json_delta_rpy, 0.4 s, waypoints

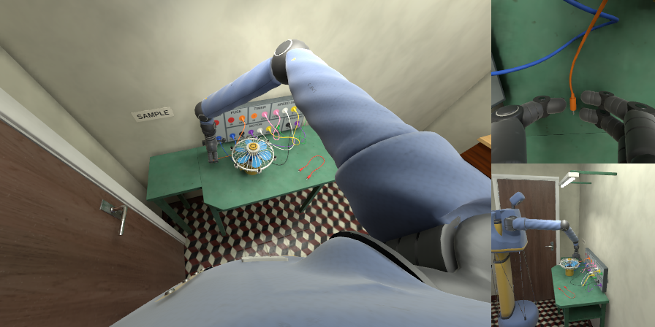R 828 37 35, 0 4 -100, -100 6 0, 21, tips 0 -22 159, 15 21 160, -15 21 160. Base. Head -12 53. Camera 132 -19 854, 59 -13 -80, -22 -98 0

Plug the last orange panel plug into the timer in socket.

{"arm": {"position": {"x": 0.4, "y": 1.6, "z": -32.5}, "rotation": {"roll": 0.2, "pitch": -0.3, "yaw": 5.2}, "thumb": {"thumb_x": 0.0, "thumb_y": 0.0, "thumb_z": 0.5}, "index": {"index_x": 0.0, "index_y": 0.6, "index_z": 0.1}, "middle": {"middle_x": 0.0, "middle_y": -0.1, "middle_z": 0.1}}, "base": {"forward": 0.0, "left": -0.1, "turn_left": 0.0}}
